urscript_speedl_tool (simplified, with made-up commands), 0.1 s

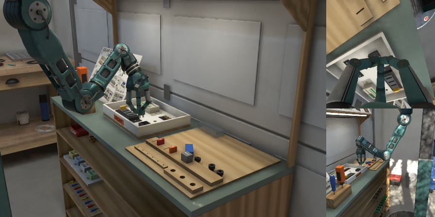R -102 440 1273, 2 100 0, -90 2 45, 4, tips 0 -12 152, 7 4 151, -9 5 152. Base. Camera 1389, 0 32 95, 100 1 0

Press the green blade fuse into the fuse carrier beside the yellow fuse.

speedl(in_tool([-0.144, 0.183, 0.017, 0.07, -0.06, 0.00]), a=5)
rq_move(254)
set_thumb([0.000, 0.011, -0.001])
set_index([-0.009, -0.010, -0.009])
set_middle([0.009, 0.000, -0.009])
set_base([0.000, 0.000, 0.00])
